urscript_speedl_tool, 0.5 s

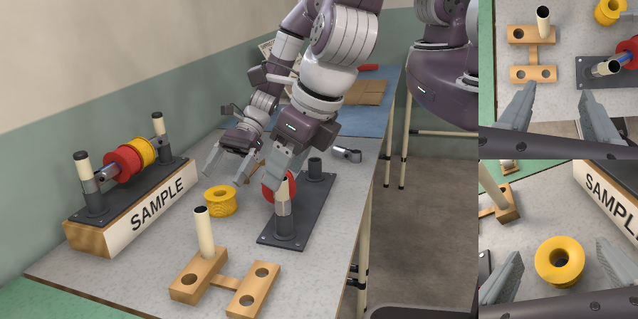R -81 392 787, -53 57 -63, -76 0 65, 94. L 43 260 515, -34 90 26, 59 -1 81, 56. Base. Camera 476, -4 41 91, 99 10 0

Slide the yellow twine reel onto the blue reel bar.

speedl(in_tool([-0.052, -0.006, 0.082, -0.01, 0.01, -0.02]), a=5) # right
rq_move(0) # right
speedl(in_tool([0.000, 0.000, 0.000, 0.00, 0.00, 0.00]), a=5) # left
rq_move(102) # left
set_base([0.000, 0.000, 0.000])
